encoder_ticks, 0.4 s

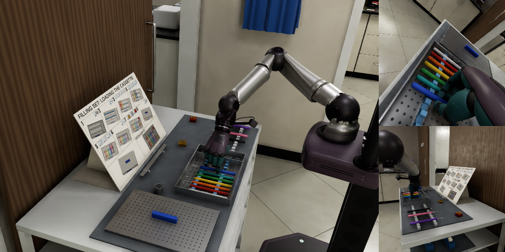R joints 27 75 77 108 -58 37 -33, 406 294 893, 0 5 -100, -13 99 5, 0, tips 15 37 123, 16 58 125, 6 45 63, -10 43 56, -22 42 51. Torso joints 687. Base. Camera 58 1297 1646, 38 -79 -48, -89 -45 5
2357,2898,2926,3276,1386,2470,1675,0,15,37,123,16,58,125,6,45,63,-10,43,56,-22,42,51,687,0,0,2048

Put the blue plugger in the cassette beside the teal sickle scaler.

2291,2822,2894,3257,1376,2507,1744,0,16,45,121,18,49,122,6,45,63,-10,42,56,-21,41,51,687,0,0,2048
